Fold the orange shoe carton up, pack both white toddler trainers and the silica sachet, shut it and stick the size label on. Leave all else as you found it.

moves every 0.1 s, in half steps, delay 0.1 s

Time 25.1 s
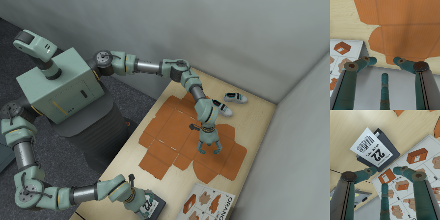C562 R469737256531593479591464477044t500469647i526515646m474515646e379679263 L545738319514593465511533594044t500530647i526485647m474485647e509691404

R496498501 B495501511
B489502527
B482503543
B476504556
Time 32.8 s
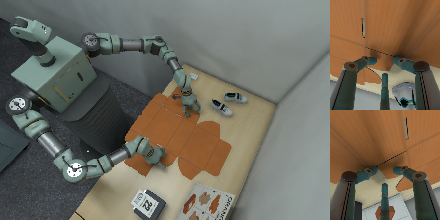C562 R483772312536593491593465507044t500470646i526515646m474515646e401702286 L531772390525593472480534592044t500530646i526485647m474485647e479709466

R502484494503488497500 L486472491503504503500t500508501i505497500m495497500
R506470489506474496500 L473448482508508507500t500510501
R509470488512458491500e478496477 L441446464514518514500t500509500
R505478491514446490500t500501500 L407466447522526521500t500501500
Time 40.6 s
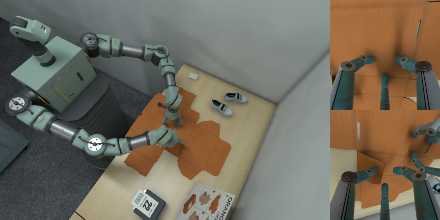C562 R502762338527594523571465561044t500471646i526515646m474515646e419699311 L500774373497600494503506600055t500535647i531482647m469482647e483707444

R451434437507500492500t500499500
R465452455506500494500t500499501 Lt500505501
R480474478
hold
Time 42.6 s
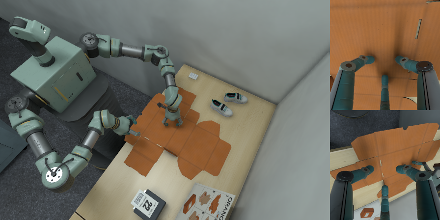C562 R444750353543589514585455528059t500463647i532519647m468519647e397686280 L500774373497600494503506600056t500536646i531482647m469482647e483707444

R480580620508520479500e574616595
R490588626508518477500
R493588612508516477500
R497588571505512481500
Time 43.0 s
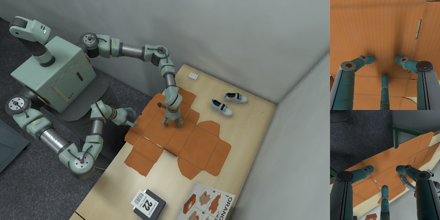C562 R442764373555583512581444517059t500463647i532519647m468519647e408706297 L500774373497600494503506600055t500536646i531482647m469482647e483707444

R504576529504506484500
R519550494503502486500
R527518480502500488500
R521492482e492488480
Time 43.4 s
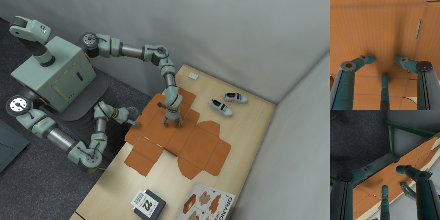C562 R444773376562577512576437514059t500463647i532519647m468519647e405718300 L500774373497600494503506600055t500536646i531482647m469482647e483707444

R512478491
R506466496
R508456496
R514448492499500502500
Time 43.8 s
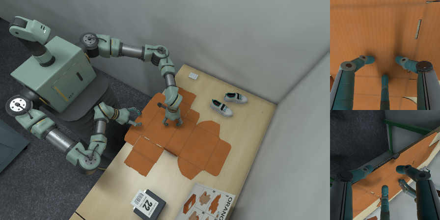C562 R446770375563577512575436514060t500460647i532519647m468519647e406716299 L500774373497600494503506600055t500535646i531482647m469482647e483707444

R519444488499500504500t500504499
R528440482500500506500
R537440480500500506500t500507498e512424483
R548444475499500508500
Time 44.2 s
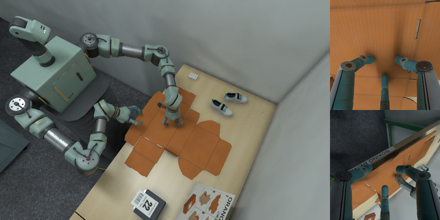C562 R450761372561579512577438514061t500459647i532519647m468519647e408705296 L500774373497600494503506600055t500535646i531482647m469482647e483707444

R556450469497500509500t500508498 Lt500505502
R564458466497500509500
R569470461498498510500t500507499
R572482460498494510500
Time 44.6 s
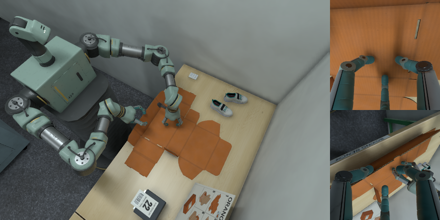C562 R457754368557582511580442515059t500462646i532519647m468519647e409696294 L500774373497600494503506600055t500535646i531482647m469482647e483707444

R574496461498490512500t500505500
R571508462497488514500 Lt500506502
R567522467496488516500
R560530471496490518500t500501500
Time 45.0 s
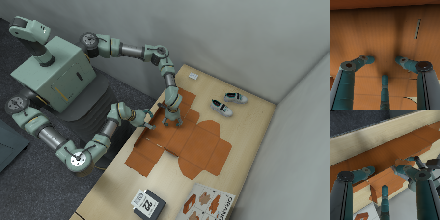C562 R469754362549586513584449520057t500466646i532519647m468519647e409691293 L500774373497600494503506600055t500535646i531482647m469482647e483707444

R551532478495494519500
R536530483494496517500t500500501
R515512495497498509500t500499501
R481480510499498496500
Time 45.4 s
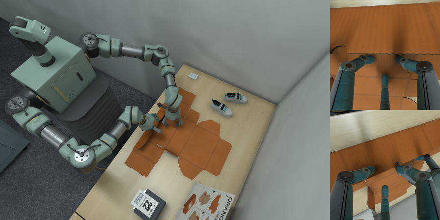C562 R476759358539591512588459524057t500465646i532519647m468519647e411691296 L500774373497600494503506600055t500535646i531482647m469482647e483707444

R448454526502500488500t500499500
R418444543503500486500t500499500
R411442553502494494500t500498500
R423442553495474513500
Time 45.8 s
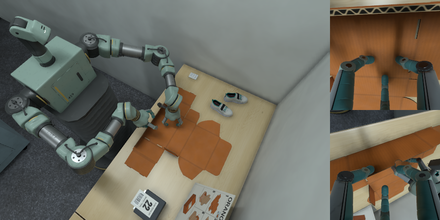C562 R468753363544589513586455524058t500463647i532519647m468519647e411687295 L500774373497600494503506600055t500536646i531482647m469482647e483707444

R448448545491464524500
R472462530492470523500
hold
hold
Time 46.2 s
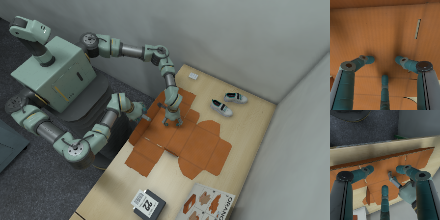C562 R459745369532593515585464539059t500463647i532519647m468519647e413677297 L500774373497600494503506600055t500535646i531482647m469482647e483707444

R497498501
hold
hold
hold
R468506461508524514500
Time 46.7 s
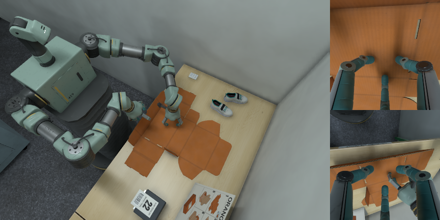C562 R459745370531594515585466540059t500463647i532519647m468519647e413676298 L500774373497600494503506600055t500535646i531482647m469482647e483707444

R435514421516550525500
R409520388523570536500
R405522387524572539500
R430514419518552528500
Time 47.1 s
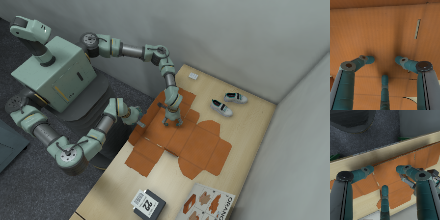C562 R449748357522596517596476513059t500463647i532519647m468519647e402676285 L500774373497600494503506600055t500535646i531482647m469482647e483707444

R462508458509528516500
hold
hold
hold
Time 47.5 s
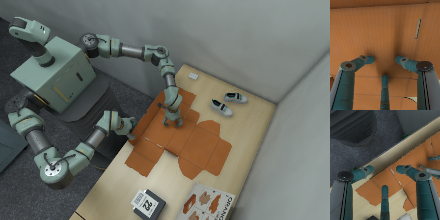C562 R442749350516597519599485494059t500463647i532519647m468519647e397676280 L500774373497600494503506600055t500536646i531482647m469482647e483707444

hold
R511528493
R522558487
R527578484500496500500
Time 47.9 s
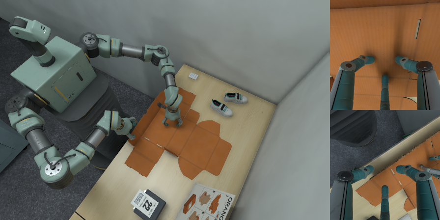C562 R442752349516597519599485494059t500463647i532519647m468519647e398679280 L500774373497600494503506600055t500535646i531482647m469482647e483707444

R527574484497488497500
R524552487493460491500e499558502
R522526493488430485500
R523508496485408482500
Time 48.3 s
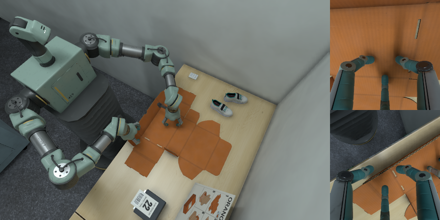C562 R447762347515597519599484502059t500463647i532519647m468519647e398687281 L500774373497600494503506600055t500536646i531482647m469482647e483707444

R527498497484400479500
R530494500484402479500
R530488505487410478500
R534466512508440467500i501499500
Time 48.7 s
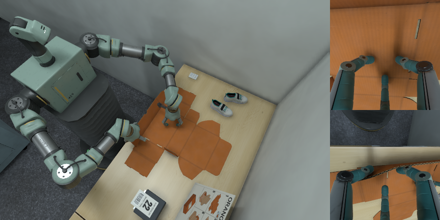C562 R451763346516597519581476554059t500462647i532520647m468519647e399690282 L500774373497600494503506600055t500536646i531482647m469482647e483707444

R537442520532470459500
R539438527539484463500
R534450534530480475500t500503499 Lt500506503
R523468547517466487500
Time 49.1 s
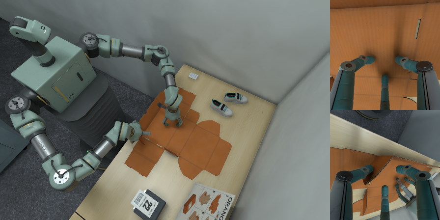C562 R457756349528590534557456569060t500460647i532519647m468519647e393695278 L500774373497600494503506600055t500536646i531482647m469482647e483707444

R511480557511454493500
R499490561505450498500t500503499
R493496555503456499500 Lt500506502
R496498516501488498500t500503499
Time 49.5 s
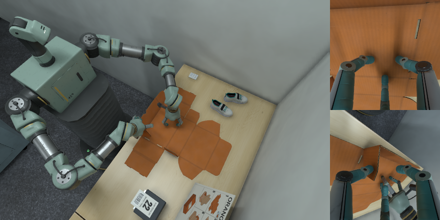C562 R460752358523585548538447576059t500462647i532519647m468519647e396698281 L500774373497600494503506600055t500535647i531482647m469482647e483707444

R503492474500522500500
R503462444497544501500t500502500
R499432440497548503500 Lt500506501
R496436458497534501500
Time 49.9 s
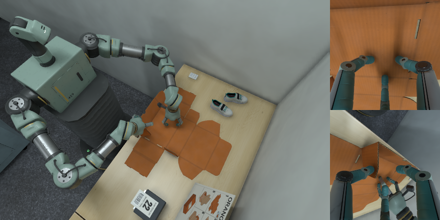C562 R460749356526585546543447573058t500464646i532518647m468519647e394693278 L500774372497600494503506600055t500536647i531482647m469482647e483707444

R497460480
Rt500499500
R500496500500502500500t500498500
hold
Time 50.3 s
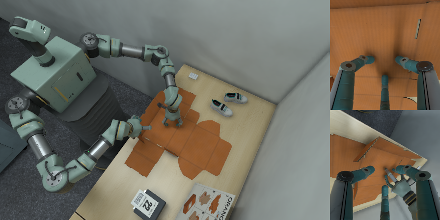C562 R460742351531585542551448568058t500464646i532518647m468519647e393689277 L500774373497600494503506600055t500536646i531482647m469482647e483707444

hold
hold
R503510450500502500500t500504500i496498500m504498500
R507522400499504502500
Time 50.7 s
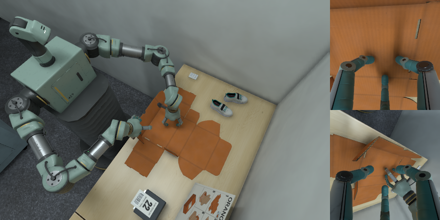C562 R460743350531585542551448568058t500463646i532518647m468518647e392689276 L500774373497600494503506600055t500536646i531482647m469482647e483707444

R509530359499506502500i496498500m504497500
R509534348499506502500t500504500i496498500m504498500
R509534346497506501500t500501500m502498499
R505536351497506501500t500508498i489494496m511494496
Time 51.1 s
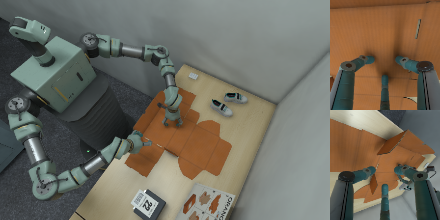C562 R461748329532586541554449567048t500468646i528516646m473516647e383692271 L500774372497600494503506600056t500536646i531482647m469482647e483707444

R488548370t500501500i498499499m503499499 Lt500505503
R464564395t500507498i491495497m509495497
R436584425498502499500t500498501i504502502m496502502
R419592449i504502502
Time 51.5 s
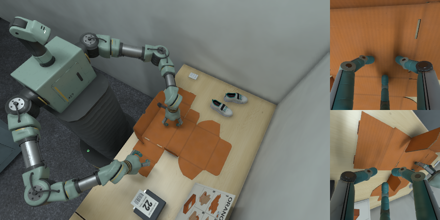C562 R457758306532586539555449566033t500473645i520512644m480512644e370699266 L500774373497600494503506600055t500536647i531482647m469482647e483707444

R433570473t500497502 Lt500505502
R461536490m497502501
hold
hold
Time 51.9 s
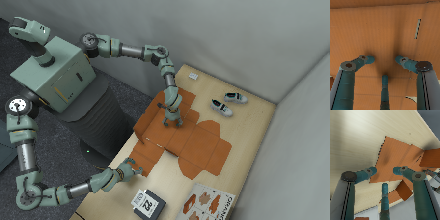C562 R448767302533586539556449566043t500470647i526515646m474515646e362704264 L500774372497600494503506600055t500536647i531482647m469482647e483707444

hold
hold
R503516503
R504530508
